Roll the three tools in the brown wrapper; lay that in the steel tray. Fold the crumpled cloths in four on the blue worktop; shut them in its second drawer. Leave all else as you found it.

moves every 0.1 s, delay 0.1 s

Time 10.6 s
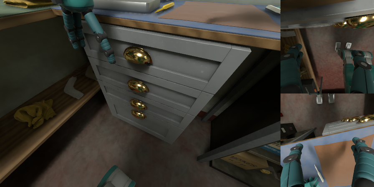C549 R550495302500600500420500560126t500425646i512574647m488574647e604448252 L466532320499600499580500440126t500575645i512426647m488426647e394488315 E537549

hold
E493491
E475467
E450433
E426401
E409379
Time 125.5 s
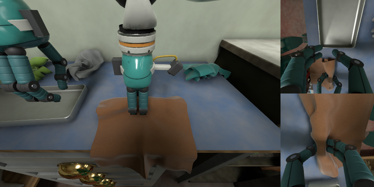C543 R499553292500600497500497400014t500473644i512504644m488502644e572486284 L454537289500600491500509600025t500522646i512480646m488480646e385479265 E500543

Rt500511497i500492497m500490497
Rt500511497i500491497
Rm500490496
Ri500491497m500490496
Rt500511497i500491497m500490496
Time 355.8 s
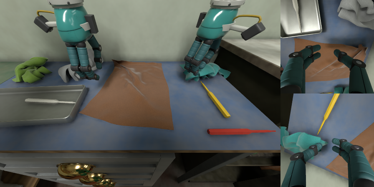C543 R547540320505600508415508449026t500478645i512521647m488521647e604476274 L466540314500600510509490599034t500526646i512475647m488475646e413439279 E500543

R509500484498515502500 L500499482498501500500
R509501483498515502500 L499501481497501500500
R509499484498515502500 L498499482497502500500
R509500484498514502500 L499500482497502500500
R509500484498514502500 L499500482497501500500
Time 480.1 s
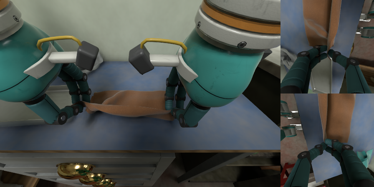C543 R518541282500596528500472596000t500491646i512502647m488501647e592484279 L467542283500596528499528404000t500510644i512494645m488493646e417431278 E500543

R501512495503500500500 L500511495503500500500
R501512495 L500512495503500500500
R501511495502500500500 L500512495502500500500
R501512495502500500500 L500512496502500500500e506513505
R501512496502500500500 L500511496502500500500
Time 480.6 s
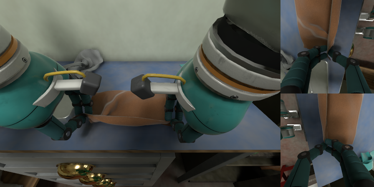C543 R518547279500595532500468595000t500491646i512502647m488501647e591489278 L468548280500595532499532405000t500510644i512494645m488494646e418439282 E500543

R501509497502500500500 L500509497502500500500
R501507498 L500507498
R500503499501500500500 L500503499501500500500
R500501500
hold
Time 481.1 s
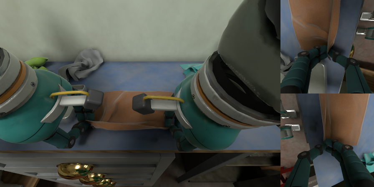C543 R519551278500594534500466594000t500491646i512502647m488501647e591492277 L468552279500594534500534406000t500510644i512494645m488493646e420444283 E500543

hold
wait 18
R500500499499500500500t500523487i500484491m500484491 L500500499499500500500t500485493i500511495m500512494
R500501498498500500500t500511493i500496496m500497496 L500500498498500500500t500494497i500502498m500503497
R500501496496500500500t500495498i500512499m500513499 L500500497496500500500t500506501i500491501m500492500
R500500495495500500500t500488499i500517500m500519500 L500501495495500500500t500511502i500487502m500487501
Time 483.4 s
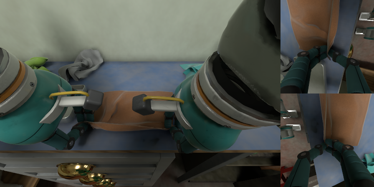C543 R519552277500595531500469595000t500491645i512504645m488504645e591492276 L468552278500595531499531405001t500510643i512492645m488492645e420444283 E500543

R500500494495500500500t500486501i500518501m500519501 L500501494495500500500t500513502i500487502m500487502
R500501494495500500500t500491501i500511501m500511501 L500501495495500500500t500507501i500492501m500492501
R500501495495500500500t500497500i500504500m500503500 L500500495495500500500i500497500
R500500495495500500500e501496501 L500500494495500500500m500499500
R500500495495500500500m500499500 L500501494495500500500
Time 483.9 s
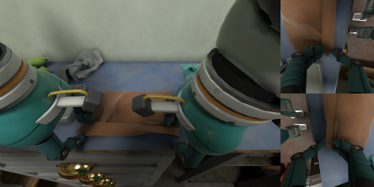C543 R519552274500597523500477597025t500478645i512520646m488521646e592492276 L468553275500597523499523403024t500521645i512480646m488480647e420443283 E500543

R500501495495500500500 L500501495495500500500
R500501496496500500500 L500501496495500500500
R500500497497500500500 L500501498
L500501499499500500500
hold
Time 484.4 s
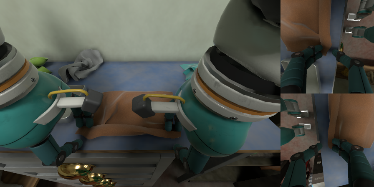C543 R519552272500599516500484599025t500479645i512520646m488520646e592492276 L468553273500599516499516401024t500521645i512480646m488480647e419441282 E500543

hold
hold
hold
hold
R501495500499500500500t500495500i500505500m500505500 L500495500499500500500t500505500i500495500m500496500
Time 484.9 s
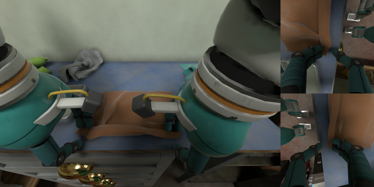C543 R519552272500599516500484599025t500479645i512520646m488520646e592492276 L468553272500599516499516401024t500521645i512480646m488480647e419441282 E500543

R501490501498500500500t500487500i500513500m500514500 L499489501498500500500t500513500i500487500m500487500e501484495
R501484505497500500500t500480500i500520500m500520500 L499484504497500500500t500520500i500480500m500480500
R501482509495500500500 L499482508496500500500
R502483515495500500500t500491500 L499483513496500500500
R502487519496500500500i500504500 L499487517496500500500
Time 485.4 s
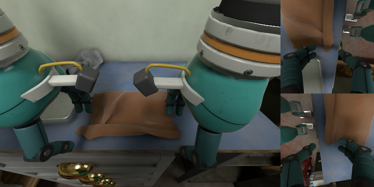C543 R519545274500599510500490599062t500459645i512539646m488538647e593487277 L467546275500599511500511401062t500540645i512461647m488461647e419433279 E500543

R502491523497500500500 L499490521496500500500
R503494526497500500500 L499492524497500500500
R503496527497500500500 L499494526497500500500
R502497527497500500500 L500496526497500500500
R502499527 L499499525498500500500e500503502
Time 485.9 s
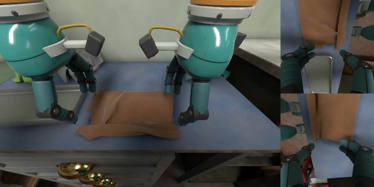C543 R521541289500600503500497600066t500458645i512541646m488540646e595482278 L467542288500600504500504400066t500542645i512459646m488459647e416428276 E500543

R502502526499500500500 L499501525498500500500e501505503
R502503526499500500500 L499503526
R502503526499500500500 L499503525499500500500
R502504520 L499504519498500500500
R501503514499500500500 L500503513
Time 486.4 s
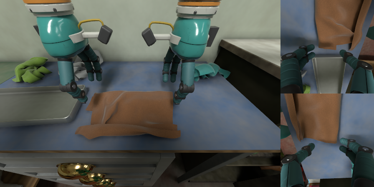C543 R522543302500600501500499600066t500458645i512541646m488540646e593481279 L466543301500600500500500400066t500542645i512459646m488459647e416433278 E500543

R500501507 L500501507
R500500502
L500500500
hold
R500501500
R500503500 L500503499
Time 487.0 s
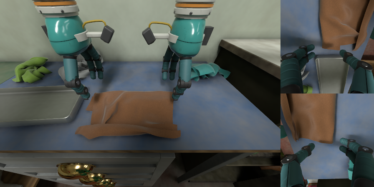C543 R522543304500600500500500600066t500458645i512541646m488540646e593481279 L467543302500600500500500400066t500542645i512459646m488459647e416434279 E500543

R499505499 L501506499
R499509498 L501509499
R499512497 L501512499
R498513497 L502513498
R498513497 L502514498
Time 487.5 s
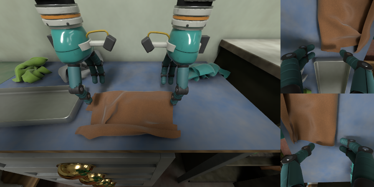C543 R521548303500600500500500600066t500458645i512541646m488540646e592484279 L467549302500600500500500400066t500542645i512459646m488459647e418437281 E500543

R499513497 L501514498
R499513498 L501513498e507505504
R498510499e498502500 L501510498
R499507498 L501507499
hold
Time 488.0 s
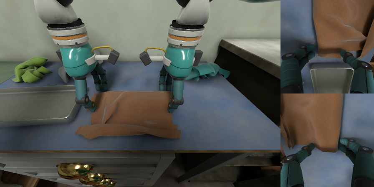C543 R521553302500600500500500600066t500458645i512541646m488540646e591487278 L468554301500600500500500400066t500542645i512459646m488459647e421440282 E500543

hold
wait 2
Rt500504500i500496500m500496500 Lt500496500i500504500m500504500
Rt500505500i500495500m500495500 Lt500495500i500505500m500505500
R500501500t500505500 L500501501t500495500i500505500m500505500
Rt500505500i500495500m500495500 Lt500495500i500505500m500505500
